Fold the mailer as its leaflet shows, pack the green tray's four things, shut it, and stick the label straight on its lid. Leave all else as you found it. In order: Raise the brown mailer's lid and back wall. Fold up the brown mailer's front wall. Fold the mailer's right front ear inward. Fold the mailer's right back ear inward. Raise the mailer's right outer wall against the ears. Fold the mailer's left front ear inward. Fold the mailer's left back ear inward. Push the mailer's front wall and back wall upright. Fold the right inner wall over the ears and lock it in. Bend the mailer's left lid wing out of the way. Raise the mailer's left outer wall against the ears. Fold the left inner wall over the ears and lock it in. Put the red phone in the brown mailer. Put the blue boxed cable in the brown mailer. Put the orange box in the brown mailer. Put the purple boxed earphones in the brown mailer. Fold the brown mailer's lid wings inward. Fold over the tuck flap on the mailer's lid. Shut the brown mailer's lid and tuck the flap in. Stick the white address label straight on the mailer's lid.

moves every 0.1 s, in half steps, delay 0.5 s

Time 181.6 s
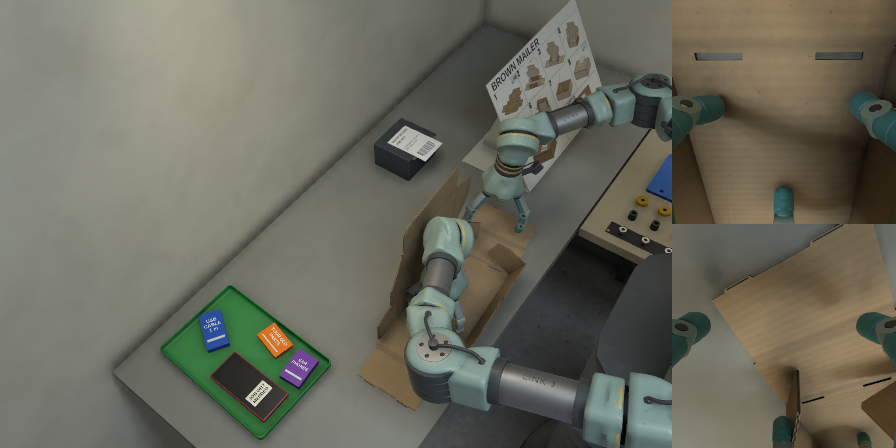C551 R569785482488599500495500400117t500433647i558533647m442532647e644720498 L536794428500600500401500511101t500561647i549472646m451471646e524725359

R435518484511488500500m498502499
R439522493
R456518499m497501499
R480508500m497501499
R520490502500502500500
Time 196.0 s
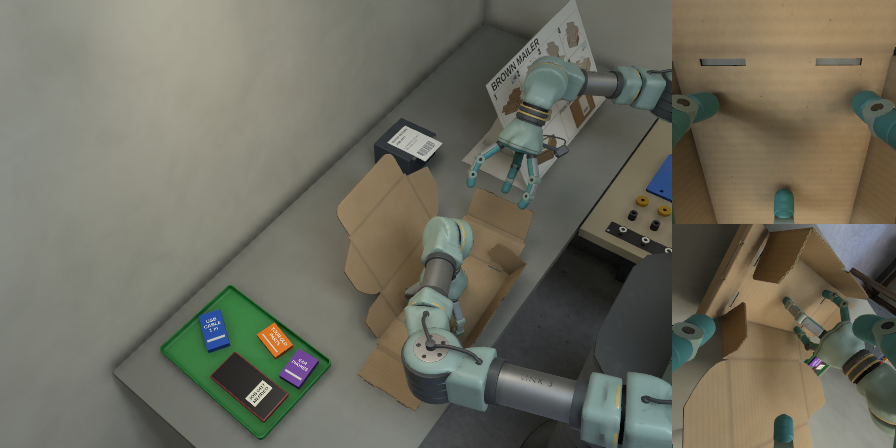C551 R568751470465579450464440429111t500436647i555532647m445532647e658720501 L535792427500600500401500511108t500563647i553469647m446469647e523724358

R439532413541436489500 L501466391501500508500
R442540414541436489500 L504486372501498508500
R448562424535446490500 L506500361502498510500
R457582434526458489500 L509506357501500508500
R470600454516474491500 L508508355501500508500
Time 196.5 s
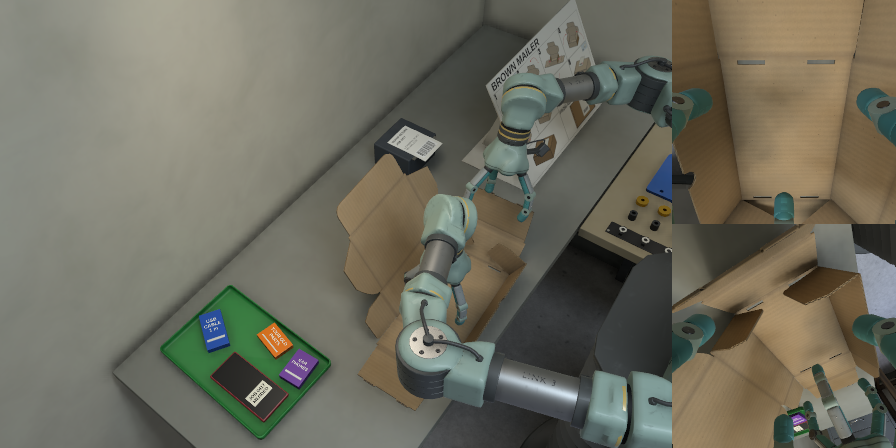C551 R564756466482594473493471404111t500436647i555532647m445532647e640709498 L535774424500600500401500511117t500567647i557467647m442467647e520710353

R485606474 L509510357501500508500
R496604491 L507508358501500508500
R504600498 L509508362501500508500
R504588500 L509504394501500506500
R504578500 L506502437500500504500
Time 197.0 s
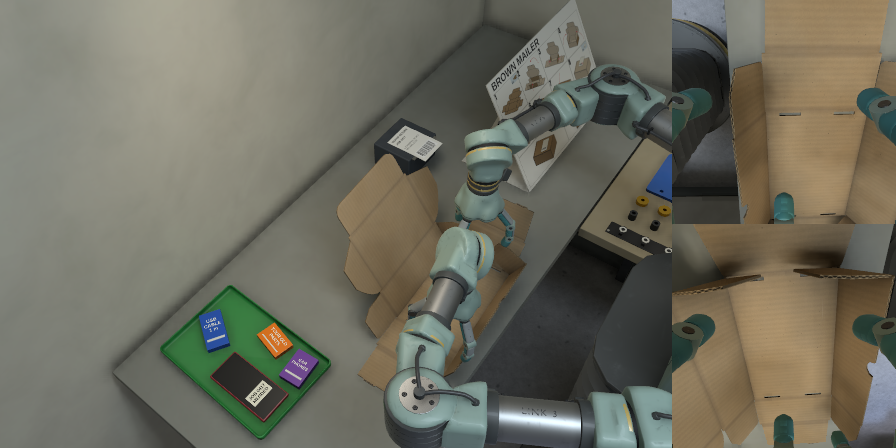C551 R553764451497600495533496406111t500436647i555532647m445532647e616705485 L534769401494600502401494510118t500567647i557467647m442467647e515708331

R503560501
R501546502
R501534502 L503498501
R503528501
R504530500
